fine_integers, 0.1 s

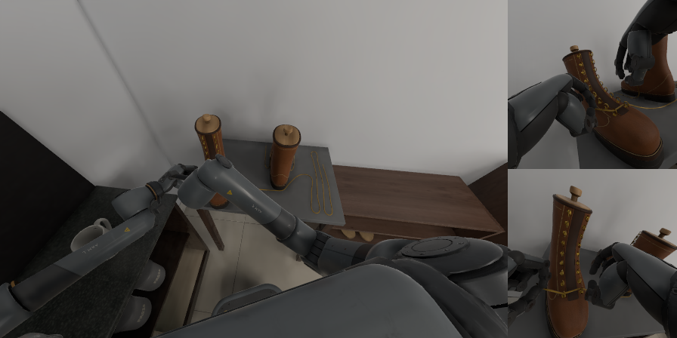R 526 -2 150, 38 6 -92, 69 -68 24, 2, tips 18 33 108, 25 60 108, 6 43 75, -13 40 67. L 559 82 114, 20 -66 -73, -74 38 -55, 0, tips 17 -41 107, 24 -52 110, 6 -44 66, -13 -42 58. Base. Camera 125 -21 631, 62 -17 -76, -27 -96 0
52562,-206,15017,27323,11986,5742,245,1762,3262,10766,2511,5966,10848,560,4348,7511,-1306,3984,6689,55871,8200,11406,12644,-25045,11025,0,1693,-4078,10722,2434,-5201,11006,560,-4400,6557,-1343,-4188,5829,0,0,0

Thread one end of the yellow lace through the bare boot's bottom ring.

52937,-19,16649,27041,11435,7925,230,1761,3240,10764,2515,5926,10844,560,4350,7532,-1329,4042,6660,56872,8935,13981,11534,-26470,12059,0,1779,-4380,10580,2441,-4667,10672,560,-4401,6547,-1328,-4171,5847,0,0,-3
